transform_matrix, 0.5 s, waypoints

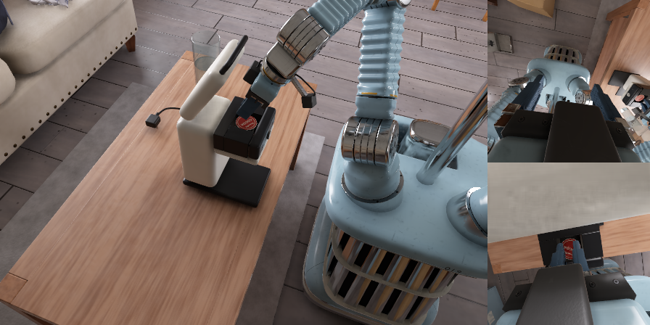R 151 -497 772, 0 -42 -91, -100 0 0, 18. L 309 -42 976, 0 0 -100, 0 -100 0, 94. Camera 710 -335 1312, -60 -17 -78, -33 94 5
right matrix: 0.000 -1.000 -0.004 0.151 -0.907 0.002 -0.421 -0.497 0.421 0.003 -0.907 0.772; gripper: 0.018
left matrix: 1.000 0.000 0.001 0.309 0.000 -1.000 -0.001 -0.042 0.001 0.001 -1.000 0.976; gripper: 0.094

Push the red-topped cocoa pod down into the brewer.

right matrix: -0.001 -1.000 -0.001 0.150 -0.906 0.002 -0.423 -0.467 0.423 0.000 -0.906 0.813; gripper: 0.066
